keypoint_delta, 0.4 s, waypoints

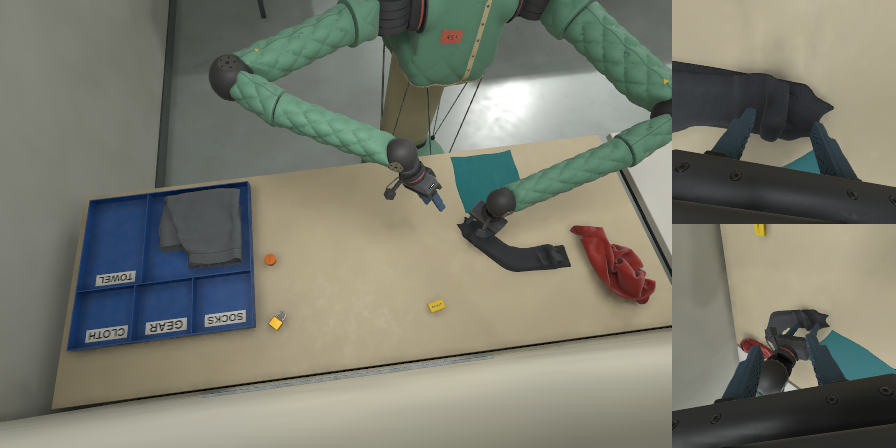R 264 941 443, 56 78 -29, -48 59 65, 50. L 481 1189 460, 1 100 -1, -68 1 73, 64. Base. Camera 1237, -2 93 37, 100 2 0

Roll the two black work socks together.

R500500500 L502530504503501498503498498 B500500500
